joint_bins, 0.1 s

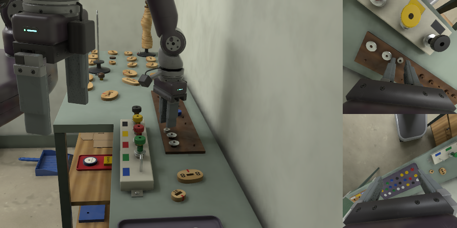R joints 5 -6 21 113 0 52 -5, 353 -215 264, 0 0 -100, 0 100 0, 94. L joints 14 26 36 98 0 21 30, 402 274 44, -1 0 -100, -69 72 0, 25. Torso joints 682. Base. Camera 572 -602 442, -17 91 -39, 98 20 5

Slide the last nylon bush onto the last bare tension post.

128 128 128 128 128 128 128 255 127 132 129 126 128 125 129 69 128 128 128 128
